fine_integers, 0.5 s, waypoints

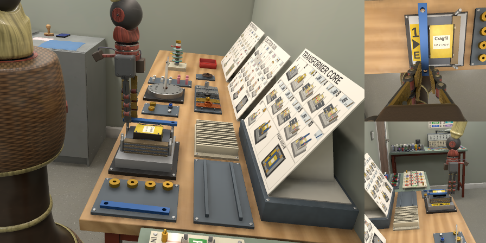R 348 -286 109, 4 -2 -100, -43 -90 0, 17. Base. Camera 113 -1156 498, 39 83 -41, 92 -39 9
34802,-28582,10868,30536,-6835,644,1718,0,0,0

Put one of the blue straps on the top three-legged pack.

34812,-28661,10037,30538,-6823,666,0,17,7,1
